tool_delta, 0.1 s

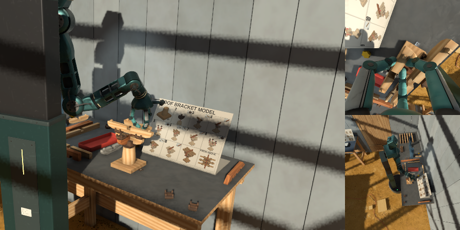R -108 501 1457, 3 100 7, -53 8 -84, 19, tips 0 -24 153, 13 8 151, -13 8 150. Base. Camera 696, 2 29 96, 100 -7 0

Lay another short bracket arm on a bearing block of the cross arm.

R500500500500500500485t500506496i500497498m500496499
